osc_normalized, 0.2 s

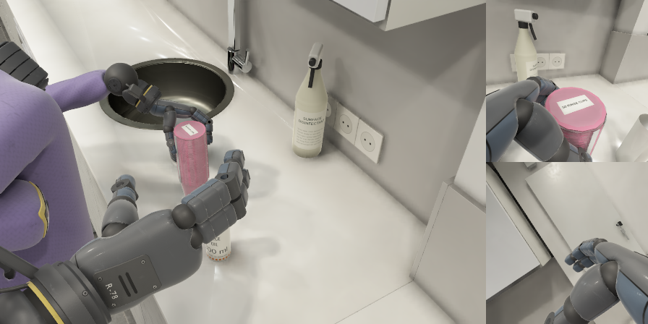R 479 -62 543, -10 99 -12, 96 13 26, 83, tips 17 -11 104, 26 92 107, 7 92 107. L 288 435 173, 47 -54 -70, -76 -65 0, 64, tips 17 0 106, 26 -79 106, 7 -79 106. Camera 609 -344 819, -19 74 -64, 97 25 0

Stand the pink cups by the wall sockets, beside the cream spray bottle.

[0.000, 0.000, 0.000, 0.000, 0.000, 0.000, -1.00, 0.000, 0.000, 0.000, 0.000, 0.000, 0.000, 0.000, 0.000, 0.000, 0.000, 0.000, 0.000, 0.000, 0.000, 0.000, -0.13, -0.001, -0.074, 0.005, 0.000, 0.040, 0.000, 0.000, 0.009, 0.000]
